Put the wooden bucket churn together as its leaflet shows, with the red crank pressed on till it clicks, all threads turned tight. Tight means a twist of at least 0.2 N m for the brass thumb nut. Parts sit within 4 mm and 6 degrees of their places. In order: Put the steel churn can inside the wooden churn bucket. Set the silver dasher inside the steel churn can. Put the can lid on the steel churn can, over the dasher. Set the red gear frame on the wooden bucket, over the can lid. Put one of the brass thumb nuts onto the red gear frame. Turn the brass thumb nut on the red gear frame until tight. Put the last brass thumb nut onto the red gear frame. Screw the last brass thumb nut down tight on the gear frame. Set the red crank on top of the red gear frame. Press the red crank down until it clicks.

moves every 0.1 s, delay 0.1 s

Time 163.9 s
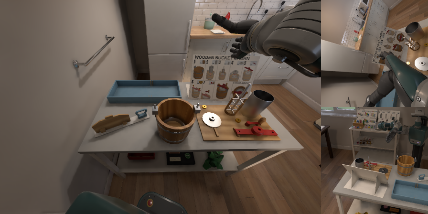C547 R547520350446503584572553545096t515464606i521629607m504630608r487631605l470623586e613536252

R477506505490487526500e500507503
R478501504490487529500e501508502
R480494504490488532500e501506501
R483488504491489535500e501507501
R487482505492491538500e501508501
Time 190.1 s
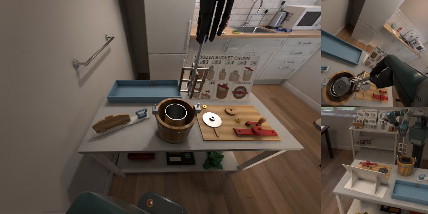C547 R524521334501600500522500597000t516538624i521549625m503556626r487548622l472549609e582499264

R481531493t497509497m501491495e500506507
R490529496e504508506
R495523498e505508504
R497513499e503505502
R498504499500499500500
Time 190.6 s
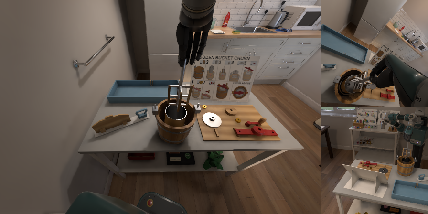C547 R516536331501600500522500597000t516537624i521548625m503555626r487547622l472549609e582502267

hold
hold
hold
R499502499500499500500
R498506499500498500500t496509497
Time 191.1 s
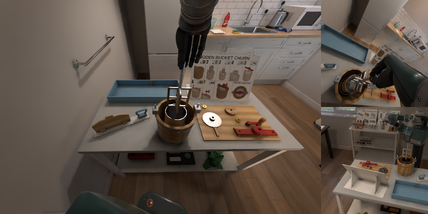C547 R516536331500600500521500598000t516537624i521548625m503555626r487547622l472549609e583502267

R498508500501497500500
R499508500501497500500
R499507499500497500500
R498507499500497500500
R498507499501498500500
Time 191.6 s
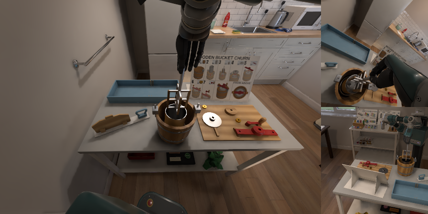C547 R516541331500600501516499599000t515537624i521548624m503555626r487547622l472549609e585505268

R499507499501498500500
R499504499
hold
hold
hold
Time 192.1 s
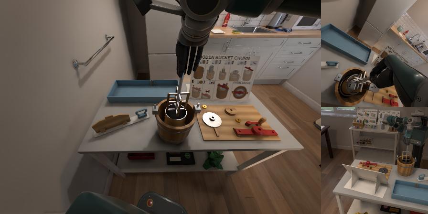C547 R516543331500600502514498599000t515537624i521548624m503555626r487547622l472549609e586506268

hold
hold
R498500500499501500500
R498500500498502500500
R499501500498502500500
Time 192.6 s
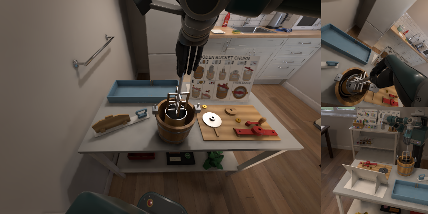C547 R516543331500600501515499599000t515537624i521548624m503555626r487547622l472549609e586506268

R499501499499502500500
R499503499
R498504499
R498504499
R499504499
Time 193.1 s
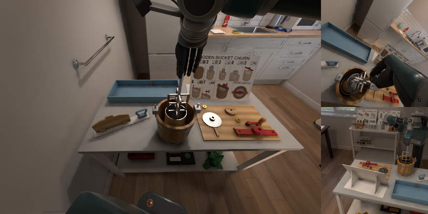C547 R516545331499600499517501599000t515537624i521548624m503555626r487547622l472549609e586507269

R499504499
R499504500
R498504500
R498505499
R498504499
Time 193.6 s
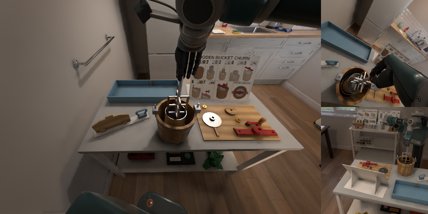C547 R516547332499600499517501599000t515537624i521548624m503555626r487547622l472549609e586507269

R499503499
hold
hold
hold
R498511499e501502501
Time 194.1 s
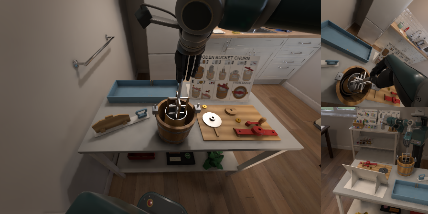C547 R516549331500600499517501599000t515537624i521548624m503555626r487547622l472549609e586508269

R498524499e502506503
R499533499
R499535500
R499533499
R498528499
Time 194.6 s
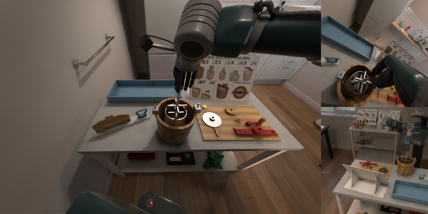C547 R516563332500600499517501599000t515537624i521548624m503555626r487547622l472549609e588514272

R499523499
R499518499
R499510499
hold
hold
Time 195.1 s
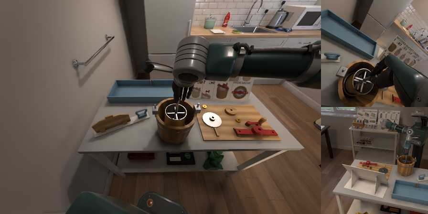C547 R516573331500600499517501599000t515537624i521548624m503555626r487547622l472549609e589517274

hold
hold
Re499497499
R498500499
R498502499
